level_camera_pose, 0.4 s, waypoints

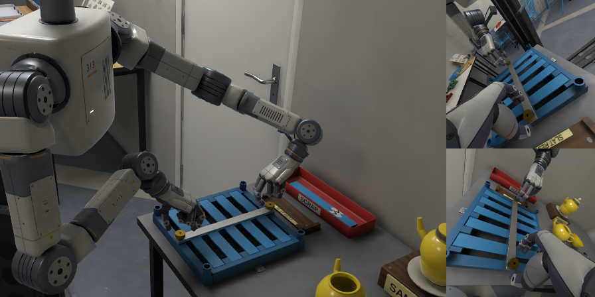R -74 819 1107, 0 100 0, 98 0 18, 50, tips 15 14 124, 24 79 125, 6 79 125, -10 40 66, -22 39 59. L 175 817 1258, 0 100 -1, 87 1 50, 51, tips 15 -14 124, 24 -80 125, 7 -80 125, -10 -40 66, -22 -40 59. Base. Camera 1663, 2 47 88, 100 -5 0
R482705527500600500598500518050t500500500i500500500m500500500r500500500l500500500 L544704565500600499587501550051t500500500i500500500m500500500r500500500l500500500 B500500500

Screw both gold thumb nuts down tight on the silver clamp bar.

R482685527500600500598500518050 L538685563500600499587501550051m500500499
